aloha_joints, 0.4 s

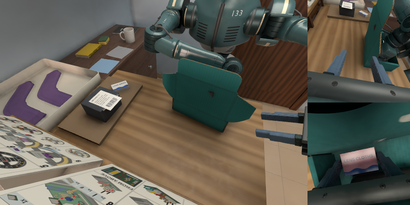R joints 91 -2 -99 89 -109 86 -76, 445 83 23, 34 -7 -94, -18 -98 1, 81. L joints 93 42 -93 53 -26 91 90, 557 207 183, -17 -87 -46, -98 19 0, 55. Torso joints 358. Base. Camera 882 62 526, -60 -33 -73, -43 90 -5
[1.623, 0.737, -1.616, 0.918, -0.445, 1.584, 1.579, 0.50, 1.591, -0.033, -1.731, 1.559, -1.894, 1.496, -1.334, 0.73, 0.358, 0.000, 0.000, 0.000]

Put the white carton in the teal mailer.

[1.623, 0.736, -1.616, 0.918, -0.446, 1.584, 1.579, 0.50, 1.750, 0.029, -1.574, 1.681, -1.717, 1.675, -1.227, 0.88, 0.358, 0.000, 0.000, 0.000]
